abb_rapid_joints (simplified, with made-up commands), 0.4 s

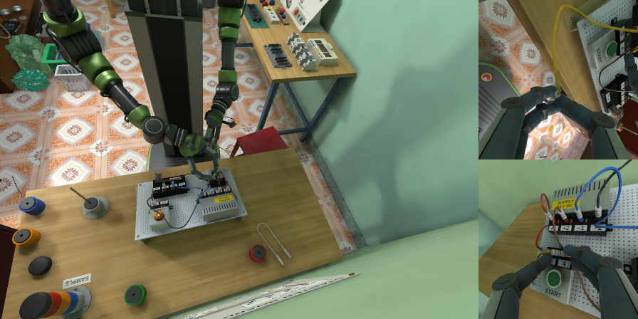R joints -44 -14 87 92 -35 20, 379 148 96, 65 57 -50, 52 -82 -25, 21, tips 0 -17 146, 12 16 146, -12 26 149. L joints -1 -48 94 140 -41 21, 229 144 35, 62 -22 -75, 64 -41 65, 0, tips 0 4 143, 12 -11 147, -12 -2 143. Torso joints 738. Base. Camera 733 119 801, -49 16 -86, 9 99 13
T_ROB_R: MoveAbsJ [-44.3,-13.6,86.5,92.1,-34.7,20.3], v10, fine, tool0;
T_ROB_R: g_MoveTo 21.1;
T_ROB_R: Set_thumb [0.0,-17.1,145.6];
T_ROB_R: Set_index [11.5,16.2,146.4];
T_ROB_R: Set_middle [-11.5,26.0,149.4];
T_ROB_L: MoveAbsJ [-0.6,-48.2,94.0,140.4,-41.4,20.8], v10, fine, tool0;
T_ROB_L: g_MoveTo 0.0;
T_ROB_L: Set_thumb [0.0,4.2,143.0];
T_ROB_L: Set_index [11.5,-11.0,147.1];
T_ROB_L: Set_middle [-11.5,-1.8,143.2];
Set_torso [738.0];
Set_base [0.0,0.0,0.0];

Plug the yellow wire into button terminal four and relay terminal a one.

T_ROB_R: MoveAbsJ [-44.5,-13.9,87.8,91.5,-34.8,20.3], v30, fine, tool0;
T_ROB_R: g_MoveTo 17.0;
T_ROB_R: Set_thumb [0.0,-16.6,145.2];
T_ROB_R: Set_index [11.5,16.6,146.4];
T_ROB_R: Set_middle [-11.5,16.7,146.4];
T_ROB_L: g_MoveTo 0.4;
T_ROB_L: Set_thumb [0.0,-9.5,135.6];
T_ROB_L: Set_index [11.5,5.2,140.4];
T_ROB_L: Set_middle [-11.5,3.5,140.0];
Set_base [0.2,0.0,0.0];
